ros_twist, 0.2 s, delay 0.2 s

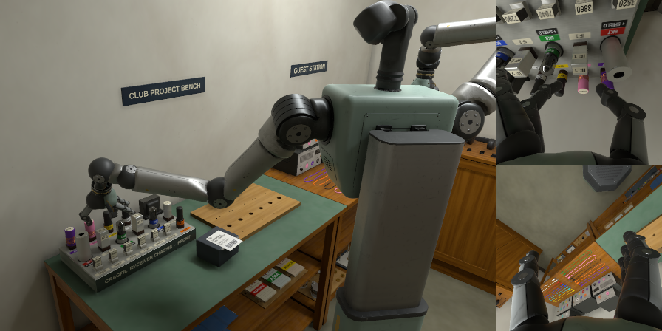R 416 -338 501, 0 0 -100, 0 100 0, 126, tips 0 -75 145, 23 74 147, 0 74 147, -23 74 147. L 289 818 185, 36 20 -91, -51 86 -2, 53, tips 0 36 145, 23 -102 129, 0 -34 147, -23 -101 131. Base. Camera -843 501 845, 91 -14 -38, -14 -99 4

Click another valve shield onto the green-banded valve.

right_twist: {linear: {x: 0.000, y: -0.002, z: 0.000}, angular: {x: 0.00, y: 0.00, z: 0.00}}
right_gripper: {position: 0.126}
right_thumb: {thumb_x: 0.000, thumb_y: 0.000, thumb_z: 0.000}
right_index: {index_x: 0.000, index_y: 0.000, index_z: 0.000}
right_middle: {middle_x: 0.000, middle_y: 0.000, middle_z: 0.000}
right_ring: {ring_x: 0.000, ring_y: 0.000, ring_z: 0.000}
left_twist: {linear: {x: 0.153, y: -0.190, z: 0.002}, angular: {x: 0.04, y: -0.02, z: 0.10}}
left_gripper: {position: 0.053}
left_thumb: {thumb_x: 0.000, thumb_y: 0.000, thumb_z: 0.000}
left_index: {index_x: 0.000, index_y: 0.000, index_z: 0.000}
left_middle: {middle_x: 0.000, middle_y: 0.000, middle_z: 0.000}
left_ring: {ring_x: 0.000, ring_y: 0.000, ring_z: 0.000}
cmd_vel: {linear: {x: 0.000, y: 0.000}, angular: {z: 0.00}}
